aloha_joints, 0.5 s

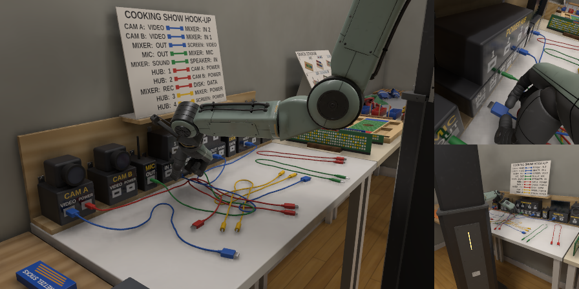R joints 45 10 76 -38 -72 113, 377 -470 40, 29 -28 -91, -78 -62 -6, 5, tips 23 39 128, 24 72 131, 8 54 76, -14 51 67. Torso joints 812. Base. Camera 624 500 426, -33 -90 -27, -94 35 -1
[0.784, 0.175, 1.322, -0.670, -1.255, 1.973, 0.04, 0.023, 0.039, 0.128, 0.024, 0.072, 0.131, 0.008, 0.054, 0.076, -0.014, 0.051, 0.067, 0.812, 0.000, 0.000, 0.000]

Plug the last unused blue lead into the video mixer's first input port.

[0.789, 0.185, 1.311, -0.667, -1.244, 1.965, 0.00, 0.026, 0.061, 0.116, 0.029, 0.049, 0.116, 0.008, 0.054, 0.076, -0.014, 0.051, 0.067, 0.812, 0.000, 0.000, 0.000]
